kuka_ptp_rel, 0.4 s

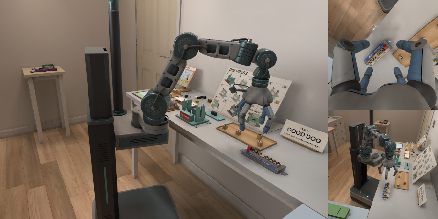R joints 88 -62 18 86 1 76 -42, 425 -344 150, -1 0 -100, 96 27 -1, 101, tips 0 -60 157, 59 0 157, 0 60 158, -59 0 157. Torso joints 498. Base. Camera -178 -1048 528, 28 89 -36, 96 -29 2

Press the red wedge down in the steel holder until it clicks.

END
